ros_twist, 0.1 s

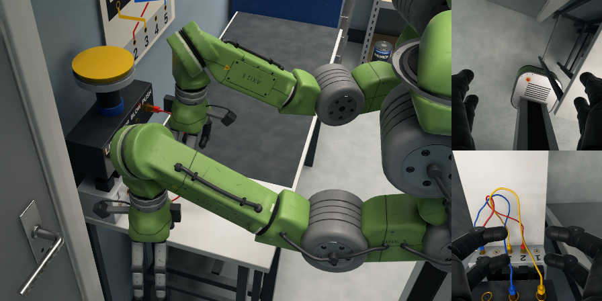R 474 6 220, 5 1 -100, 0 100 1, 40, tips 19 -28 131, 18 28 131, -18 28 131, -18 -29 130. L 449 240 187, 0 0 -100, 28 -96 0, 126, tips 18 74 147, 18 -74 147, -18 -74 147, -18 74 147. Base. Camera 185 722 932, 21 -71 -67, -95 -30 3

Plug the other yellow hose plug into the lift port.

right_twist: {linear: {x: -0.046, y: -0.015, z: 0.006}, angular: {x: 0.00, y: 0.00, z: 0.00}}
right_gripper: {position: 0.040}
right_thumb: {thumb_x: 0.000, thumb_y: 0.000, thumb_z: 0.000}
right_index: {index_x: 0.000, index_y: 0.000, index_z: 0.000}
right_middle: {middle_x: 0.000, middle_y: 0.000, middle_z: 0.000}
right_ring: {ring_x: 0.000, ring_y: 0.000, ring_z: 0.000}
left_twist: {linear: {x: 0.000, y: -0.003, z: 0.001}, angular: {x: 0.00, y: 0.00, z: 0.00}}
left_gripper: {position: 0.126}
left_thumb: {thumb_x: 0.000, thumb_y: 0.000, thumb_z: 0.000}
left_index: {index_x: 0.000, index_y: 0.000, index_z: 0.000}
left_middle: {middle_x: 0.000, middle_y: 0.000, middle_z: 0.000}
left_ring: {ring_x: 0.000, ring_y: 0.000, ring_z: 0.000}
cmd_vel: {linear: {x: 0.000, y: 0.000}, angular: {z: 0.00}}
